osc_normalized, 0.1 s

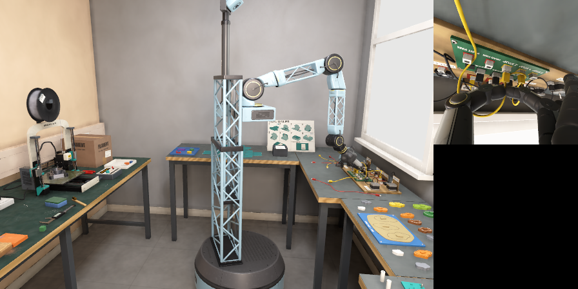R 758 -121 69, 71 7 -70, -10 100 0, 0, tips 0 -12 158, 30 117 163, 0 8 161, -30 116 165. Base. Camera -506 -1774 635, 19 96 -21, 98 -19 0

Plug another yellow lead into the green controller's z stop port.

[0.003, -0.002, -0.012, 0.000, 0.000, 0.000, 1.00, 0.000, 0.000, 0.000, 0.000, -0.013, 0.007, 0.000, 0.000, 0.000, 0.000, -0.006, 0.006, 0.000, 0.000, 0.000]
